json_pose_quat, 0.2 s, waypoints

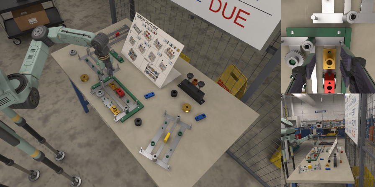R 661 -65 95, 0 0 -100, 100 -1 0, 44. Base. Camera 325 -774 958, 37 45 -81, 76 -64 0
{"arm": {"position": [0.661, -0.065, 0.095], "rotation": [0.001, 0.709, 0.705, 0.002], "gripper": 0.044}, "base": [0.000, 0.000, 0.000]}

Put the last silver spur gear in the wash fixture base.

{"arm": {"position": [0.651, 0.052, 0.100], "rotation": [0.000, 0.710, 0.704, 0.002]}}
